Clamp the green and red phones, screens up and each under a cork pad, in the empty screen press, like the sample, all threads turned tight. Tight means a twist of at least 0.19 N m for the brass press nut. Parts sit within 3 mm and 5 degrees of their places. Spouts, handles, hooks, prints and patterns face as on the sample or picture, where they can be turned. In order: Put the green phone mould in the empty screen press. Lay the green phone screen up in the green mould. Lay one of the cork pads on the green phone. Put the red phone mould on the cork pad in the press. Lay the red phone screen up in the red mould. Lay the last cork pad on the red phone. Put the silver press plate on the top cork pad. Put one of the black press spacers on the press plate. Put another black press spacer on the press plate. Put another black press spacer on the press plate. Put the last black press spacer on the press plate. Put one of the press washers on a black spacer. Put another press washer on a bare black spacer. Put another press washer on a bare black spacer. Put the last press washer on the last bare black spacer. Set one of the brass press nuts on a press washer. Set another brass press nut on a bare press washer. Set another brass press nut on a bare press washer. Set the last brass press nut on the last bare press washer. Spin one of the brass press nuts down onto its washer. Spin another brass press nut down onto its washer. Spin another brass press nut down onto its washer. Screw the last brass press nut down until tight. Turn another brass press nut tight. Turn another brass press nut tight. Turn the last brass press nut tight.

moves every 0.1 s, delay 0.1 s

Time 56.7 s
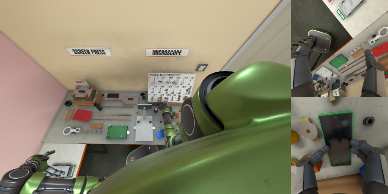C559 R562752336500600500402500520054t500464645i512535646m488535646e544659262 L370675241500600500434500575126t500575645i512426647m488426647e457658214

Rt500510498i500492499m500492499
Rt500511498i500491499
Rt500512498m500491499
hold
Rt500513498i500490499m500490499
hold
R500500499
R500499499
hold
R501497499
R501496499
R501494499
R500493499
R500493499
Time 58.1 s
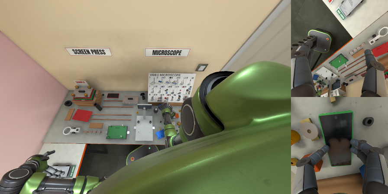C559 R562751336500600500402500521053t500465645i512535647m488535647e544659262 L370675241500600500434500575126t500575645i512426647m488426647e457658213

hold
hold
R501498500
hold
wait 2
R494486495501502500500
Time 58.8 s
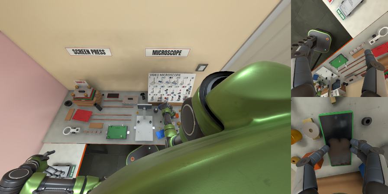C559 R562749336500600500402500520053t500465645i512535647m488535647e544659261 L370675241500600500434500575126t500575645i512426647m488426647e457658213

R485473490501505500500
R469464480502509500500
R455463470504513500500
R443468462508516502500
R437473457513518504500
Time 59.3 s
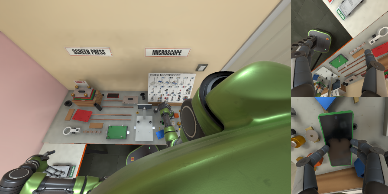C559 R552739330500600503405500530053t500465645i512535647m488535647e547657251 L370675241500600500434500575126t500575645i512426647m488426647e457658213

R433477456516520509500
R432479457516522513500
R430480460512523518500
R429480464506524521500
R426481468499524522500
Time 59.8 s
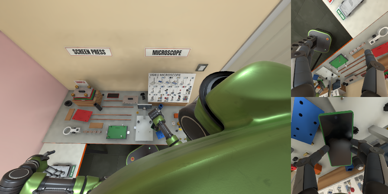C559 R529731317493597522416482551053t500465645i512535647m488535647e561653242 L370675241500600500434500575126t500575645i512426647m488426647e457658214

R424481472494524522500
R422482475490524520500
R421482479488524517500
R419482483486524514500
R418483486485524511500
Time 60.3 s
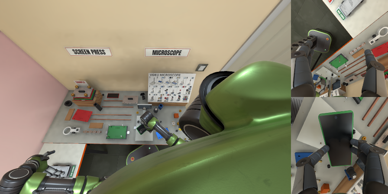C559 R496724306474594522446467578053t500465645i512535647m488535647e565655252 L370675241500600500434500575126t500575645i512426647m488426647e457658214

R417483490485524508500
R416483493485523505500
R415484495486523500500
R415487496486522496500
R414493496487521490500
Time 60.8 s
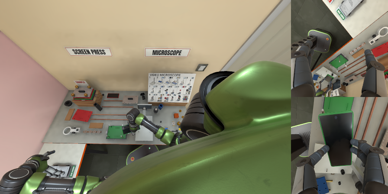C559 R467718302472595514473478594053t500465645i512535647m488535647e551659265 L370675241500600500434500575126t500575645i512426647m488426647e457658214

R415501496488520486500
R423516497490517483500
R436532497491515483500
R458549497494510487500
R478560498497506492500
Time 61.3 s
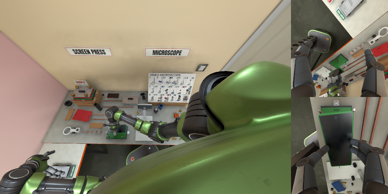C559 R437721301493600504496496600053t500465645i512535647m488535647e518654281 L371675241500600500434500575126t500575645i512426647m488426647e458658213

R493559499499503497500
R500551500
R502534500
hold
hold
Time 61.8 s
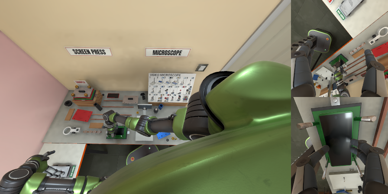C559 R431742300500600501502499600053t500465645i512535647m488535647e502646287 L371675240500600500434500575126t500575645i512426647m488426647e458658213

hold
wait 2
R502499500
hold
R502500500499499499500
R502501500
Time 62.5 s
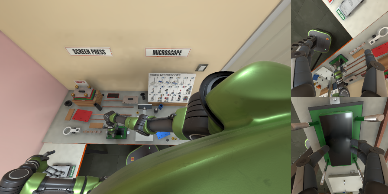C559 R431744300500600501502499600053t500465645i512535647m488535647e501646288 L371675241500600500434500575126t500575645i512426647m488426647e458658213

R501502500
R502504500500500500500
R501504500
R501504500
R501503500
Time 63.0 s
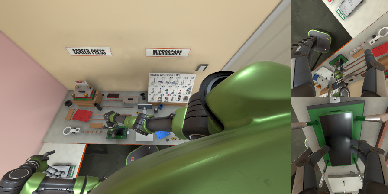C559 R431746301500600501501499600053t500465645i512535647m488535647e499644289 L371675241500600500434500575126t500575645i512426647m488426647e458658213

R501502500
hold
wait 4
R502499499
hold
hold
